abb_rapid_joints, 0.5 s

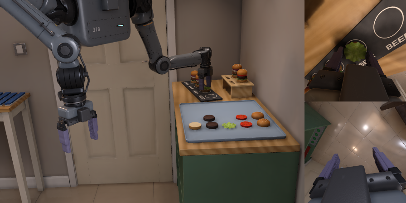R joints -46 123 10 122 -44 0 138, 353 -402 1045, 0 0 -100, 0 -100 0, 94. L joints 1 14 70 82 37 -96 -110, 130 701 901, 0 0 -100, -6 -100 0, 66. Torso joints 584. Base. Camera 1095 -907 1460, -62 71 -33, 76 64 -6
T_ROB_R: MoveAbsJ [-46.1,123.1,9.8,121.6,-44.0,0.1,138.3], vmax, fine, tool0;
T_ROB_R: g_MoveTo 94.0;
T_ROB_L: MoveAbsJ [1.1,14.3,69.7,81.5,36.9,-96.3,-110.4], vmax, fine, tool0;
T_ROB_L: g_MoveTo 65.5;
Set_torso [584.0];
Set_base [0.0,0.0,0.0];

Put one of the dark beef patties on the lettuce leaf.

T_ROB_L: MoveAbsJ [-4.4,11.9,60.1,91.9,44.1,-103.9,-109.3], vmax, fine, tool0;
